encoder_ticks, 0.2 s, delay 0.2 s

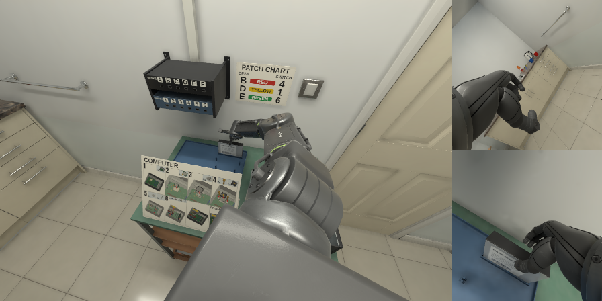R joints 28 70 -61 50 51 -27 88, 419 -706 119, 21 6 -98, 27 -96 0, 37, tips 13 14 104, 18 64 105, 4 65 105, -10 66 102, -23 67 92. L joints 13 53 -8 126 29 -64 27, 530 300 378, 41 8 -91, -90 15 -40, 28, tips 13 -11 91, 13 -67 92, 5 -36 62, -8 -34 55, -18 -33 50. Torso joints 923. Base. Head -60 46. Camera 93 -71 774, 35 -60 -72, -87 -50 0
2365,2844,1354,2619,2626,1735,3044,37,13,14,104,18,64,105,4,65,105,-10,66,102,-23,67,92,2193,2655,1957,3486,2379,1317,2350,28,13,-11,91,13,-67,92,5,-36,62,-8,-34,55,-18,-33,50,923,0,0,2048,1363,2569

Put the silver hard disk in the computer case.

2368,2799,1353,2552,2634,1762,3017,37,13,14,104,18,64,105,4,65,105,-10,65,102,-23,67,91,2192,2655,1957,3487,2379,1317,2350,29,13,-11,91,13,-67,92,5,-36,62,-8,-34,55,-18,-33,50,923,0,0,2048,1364,2569
